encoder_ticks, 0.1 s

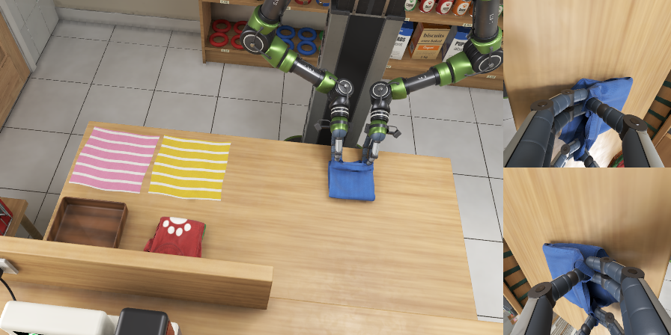R joints -76 -28 98 -79 -70 -69, 302 -39 43, 55 9 -83, -84 5 -55, 0, tips 0 -5 141, 12 7 144, -12 8 144. L joints -75 -31 100 -80 -70 -67, 299 72 43, 55 -7 -83, 83 7 55, 0, tips 0 7 142, 12 -8 145, -12 -7 144. Torso joints 727. Base. Camera 1259 -281 1356, -56 -3 -83, -11 99 4
1178,1733,3165,1150,1253,1267,0,0,-5,141,12,7,144,-12,8,144,1192,1690,3186,1143,1252,1288,0,0,7,142,12,-8,145,-12,-7,144,727,0,0,2048

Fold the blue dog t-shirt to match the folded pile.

1174,1733,3164,1153,1250,1268,0,0,7,135,12,-2,140,-12,-3,140,1189,1691,3186,1147,1250,1287,0,0,-7,135,12,3,140,-12,4,140,727,0,0,2048
